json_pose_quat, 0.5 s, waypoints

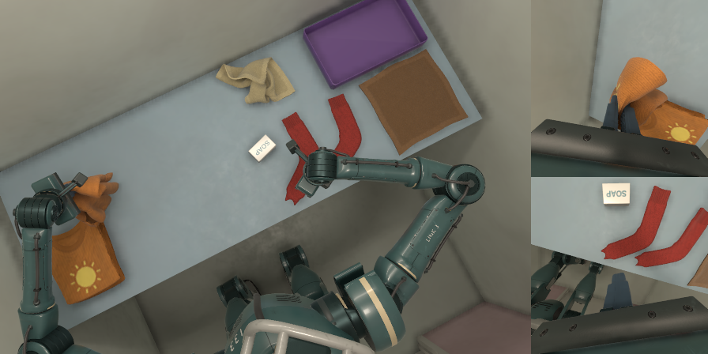R 358 -258 1022, 1 0 -100, 50 -86 1, 0. L 606 316 1068, 36 0 -93, -93 0 -36, 6. Base. Camera 293 -84 2061, 12 -6 -99, -45 -89 0
{"right": {"position": [0.358, -0.258, 1.022], "rotation": [0.002, 0.965, 0.261, 0.006], "gripper": 0.000}, "left": {"position": [0.606, 0.316, 1.068], "rotation": [0.131, -0.694, 0.696, -0.131], "gripper": 0.006}, "base": [0.000, 0.000, 0.000]}

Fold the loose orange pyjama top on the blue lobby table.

{"right": {"gripper": 0.002}, "left": {"position": [0.630, 0.382, 1.067], "rotation": [0.132, -0.694, 0.695, -0.131], "gripper": 0.005}}
